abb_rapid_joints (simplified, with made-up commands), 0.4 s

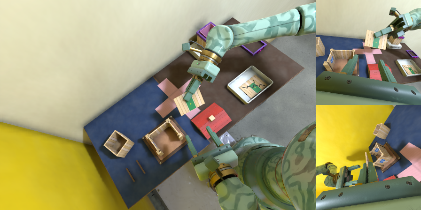R joints 50 12 -67 68 -80 59 -47, 451 106 177, -16 92 -35, 66 -16 -73, 3. L joints -14 52 -44 133 -32 -46 -94, 339 169 158, 85 -32 -41, -36 -93 0, 60. Torso joints 416. Base. Camera 284 262 712, 37 -12 -92, -67 -72 -17
T_ROB_R: MoveAbsJ [50.0,12.5,-67.4,67.7,-80.0,59.3,-46.9], v10, fine, tool0;
T_ROB_R: g_MoveTo 3.4;
T_ROB_L: MoveAbsJ [-13.7,52.5,-44.3,132.8,-31.7,-46.4,-93.7], v10, fine, tool0;
T_ROB_L: g_MoveTo 59.7;
Set_torso [415.9];
Set_base [0.0,0.0,0.0];

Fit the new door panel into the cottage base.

T_ROB_R: MoveAbsJ [52.5,8.9,-74.2,74.6,-92.2,46.5,-39.2], v150, fine, tool0;
T_ROB_R: g_MoveTo 0.2;
T_ROB_L: MoveAbsJ [-25.8,60.6,-35.9,128.0,-47.0,-38.0,-77.4], v200, fine, tool0;
T_ROB_L: g_MoveTo 30.7;
Set_base [-0.1,0.2,0.0];
